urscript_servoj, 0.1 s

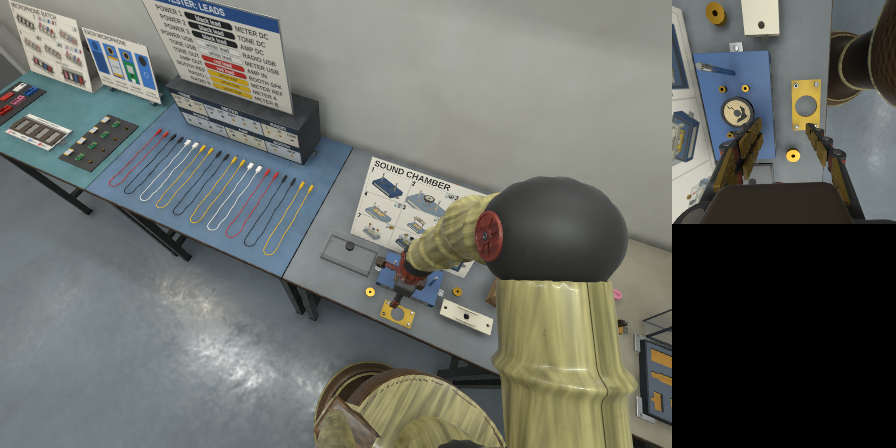R joints -37 10 49 107 0 13 113, 345 237 71, 0 0 -100, -97 -24 0, 70. Torso joints 314. Base. Camera 27 235 986, 38 29 -88, 61 -79 0
servoj([-0.6424, 0.1799, 0.8595, 1.8686, 0.0060, 0.2304, 1.9667])
rq_move(120)
set_torso([0.314])
set_base([0.000, 0.000, 0.0000])

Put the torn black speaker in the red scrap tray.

servoj([-0.6018, 0.2156, 0.8393, 1.8172, 0.0066, 0.2644, 1.9267])
set_base([0.000, 0.000, 0.0001])
